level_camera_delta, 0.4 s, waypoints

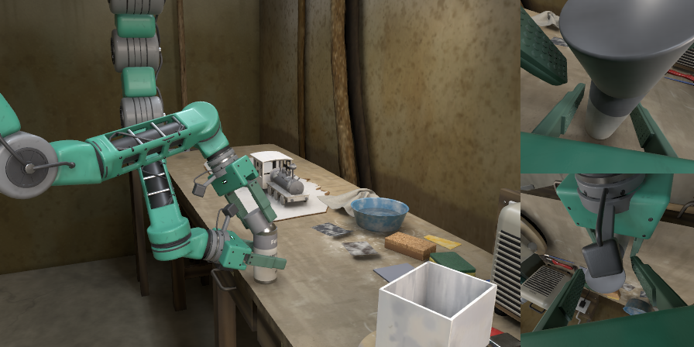R -3 366 961, 51 85 -13, -55 45 70, 78. L 28 451 963, 86 34 38, 40 0 -91, 72. Base. Camera 502, 0 26 97, 100 0 0

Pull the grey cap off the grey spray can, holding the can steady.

R502506497500500500495 L500500500500500500496 B500500500
